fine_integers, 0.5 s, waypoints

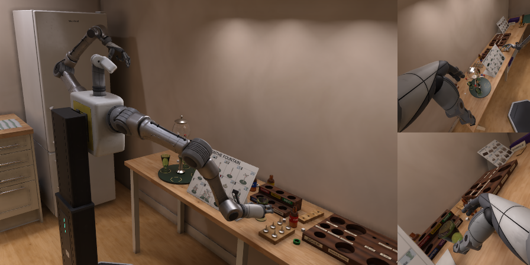R 579 -648 916, 81 47 -35, 51 -86 0, 81, tips 11 2 134, 25 99 136, 7 99 135, -11 44 71. L 343 351 1523, -9 -15 -98, -85 53 0, 99, tips 9 6 133, 26 -109 135, 7 -109 135, -11 -44 72. Base. Camera -669 -1614 1782, 62 72 -30, 76 -64 3
57873,-64820,91643,-22735,-6161,-15860,8101,1063,205,13401,2533,9921,13576,733,9931,13534,-1071,4374,7141,34312,35121,152335,14505,-26061,1304,9927,930,646,13343,2586,-10897,13535,659,-10906,13498,-1078,-4378,7157,0,0,0

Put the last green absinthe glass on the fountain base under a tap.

64051,-61109,89165,-22695,-6195,-15955,8117,1060,201,13401,2530,9937,13574,729,9876,13534,-1073,4373,7150,34319,35153,152328,14504,-26063,1324,9949,883,708,13342,2591,-10901,13533,663,-10887,13499,-1078,-4377,7167,15,-10,-5
